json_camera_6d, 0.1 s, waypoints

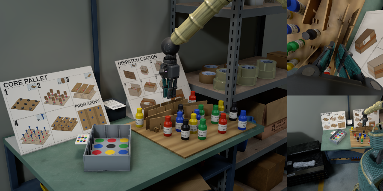R 125 -8 1683, 1 95 32, -64 -24 73, 15. Base. Camera 670, 0 -94 -33
{"arm": {"position": [0.125, -0.008, 1.683], "rotation": [-0.771, 0.213, -0.600, -0.636, -0.243, 0.732], "gripper": 0.015}, "base": [0.000, 0.000, 0.000]}

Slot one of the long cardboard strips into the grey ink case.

{"arm": {"position": [0.123, 0.029, 1.695], "rotation": [-0.774, 0.215, -0.595, -0.633, -0.248, 0.734], "gripper": 0.014}, "base": [0.000, 0.000, 0.001]}
